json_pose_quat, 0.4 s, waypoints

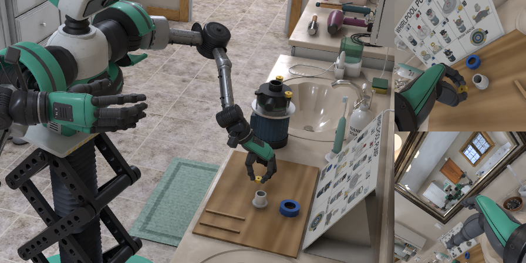R 426 -334 585, 31 95 -4, 95 -31 6, 96, tips 15 -12 123, 21 106 124, 4 106 125, -13 107 122, -28 104 102. L 510 227 81, 0 0 -100, -92 -38 0, 16, tips 15 -29 124, 24 -59 125, 6 -62 125, -10 -42 57, -22 -42 51. Base. Camera 1015 -1106 1077, -41 75 -51, 87 50 4
{"right": {"position": [0.426, -0.334, 0.585], "rotation": [0.389, -0.570, -0.443, -0.572], "gripper": 0.096, "thumb": [0.015, -0.012, 0.123], "index": [0.021, 0.106, 0.124], "middle": [0.004, 0.106, 0.125], "ring": [-0.013, 0.107, 0.122], "little": [-0.028, 0.104, 0.102]}, "left": {"position": [0.510, 0.227, 0.081], "rotation": [0.001, -0.831, 0.556, 0.002], "gripper": 0.016, "thumb": [0.015, -0.029, 0.124], "index": [0.024, -0.059, 0.125], "middle": [0.006, -0.062, 0.125], "ring": [-0.010, -0.042, 0.057], "little": [-0.022, -0.042, 0.051]}, "base": [0.000, 0.000, 0.000]}

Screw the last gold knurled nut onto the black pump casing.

{"left": {"position": [0.496, 0.256, 0.117], "rotation": [0.001, -0.820, 0.573, 0.002], "gripper": 0.002, "thumb": [0.016, -0.049, 0.117], "index": [0.022, -0.051, 0.123], "middle": [0.006, -0.051, 0.120], "little": [-0.021, -0.041, 0.052]}}
